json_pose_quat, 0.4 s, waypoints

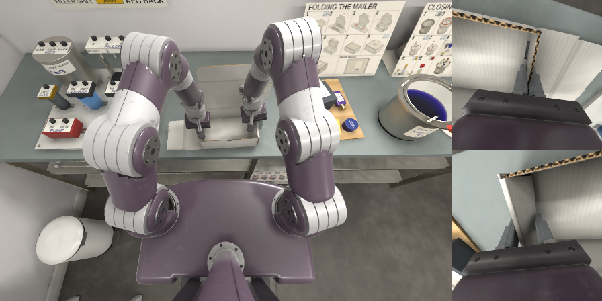R 431 -125 36, 0 -18 -98, -6 98 -18, 36. L 412 107 16, 1 -1 -100, -6 100 -1, 6. Base. Head 0 66. Camera 2 0 745, 40 0 -91, 0 -100 0
{"right": {"position": [0.431, -0.125, 0.036], "rotation": [0.003, 0.029, -0.995, 0.092], "gripper": 0.036}, "left": {"position": [0.412, 0.107, 0.016], "rotation": [0.003, -0.029, 1.000, -0.003], "gripper": 0.006}, "base": [0.000, 0.000, 0.000], "head": [-0.001, 1.152]}

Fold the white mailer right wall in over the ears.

{"right": {"position": [0.431, -0.127, 0.041], "rotation": [0.004, 0.025, -0.996, 0.083], "gripper": 0.030}, "left": {"position": [0.412, 0.108, 0.015], "rotation": [0.003, -0.029, 1.000, -0.002], "gripper": 0.000}}
